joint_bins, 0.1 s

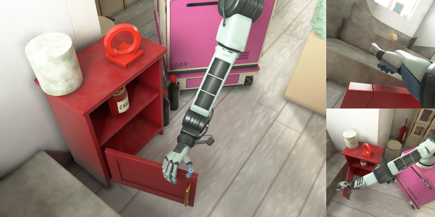R joints -3 94 -27 68 -144 41 -148, 1073 -311 313, 58 -15 -80, 53 -68 51, 0, tips 69 64 64, 18 60 106, 3 60 106, -11 61 102, -23 62 92. Camera 1551 -399 1193, -67 6 -74, 11 99 -2

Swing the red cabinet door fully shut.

129 132 128 123 130 127 127 0 128 128 128 128 128 128 128 128 128 128 128 128 128 128 128
